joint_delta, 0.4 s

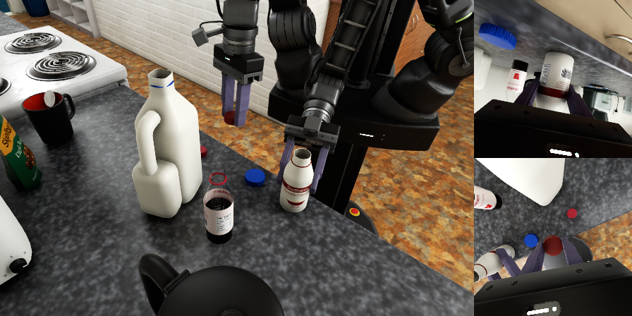R joints 3 -8 7 130 -25 56 -130, 381 -240 132, 10 -2 -99, -55 -83 -4, 38. L joints -75 50 -19 134 -114 57 167, 465 -68 66, 93 0 -37, 0 100 0, 56. Torso joints 576. Camera 934 -22 512, -71 -27 -65, -37 93 2

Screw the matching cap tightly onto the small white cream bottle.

R416590585417506526545492 L500500500500500500500497
